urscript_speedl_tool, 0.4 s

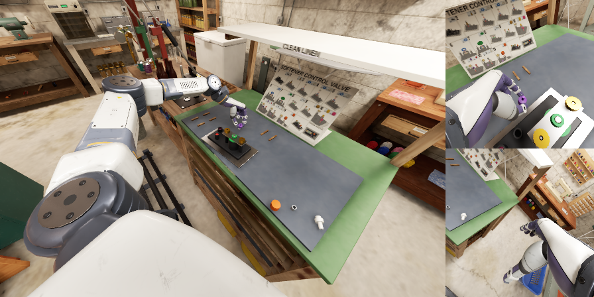R 420 207 -97, 0 100 0, 60 0 80, 96, tips 15 -12 123, 21 106 124, 4 106 125, -13 107 122, -28 104 102. L 84 445 573, 18 90 -39, -91 0 -43, 6, tips 15 -32 124, 16 -61 126, 6 -45 63, -11 -43 56, -22 -42 51. Base. Head 37 47. Camera 1401, 0 73 68, 100 0 0

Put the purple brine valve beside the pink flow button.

speedl(in_tool([0.000, 0.000, 0.000, 0.00, 0.00, 0.00]), a=5) # right
rq_move(0) # right
set_thumb([0.000, 0.000, 0.000]) # right
set_index([0.000, 0.000, 0.000]) # right
set_middle([0.000, 0.000, 0.000]) # right
set_ring([0.000, 0.000, 0.000]) # right
set_little([0.000, 0.000, 0.000]) # right
speedl(in_tool([-0.075, 0.095, -0.022, 0.26, 0.66, -0.35]), a=5) # left
rq_move(255) # left
set_thumb([0.000, 0.000, 0.000]) # left
set_index([0.000, 0.000, 0.000]) # left
set_middle([0.000, 0.000, 0.000]) # left
set_ring([0.000, 0.000, 0.000]) # left
set_little([0.000, 0.000, 0.000]) # left
set_base([0.000, 0.000, 0.000])
set_head([0.00, 0.00])
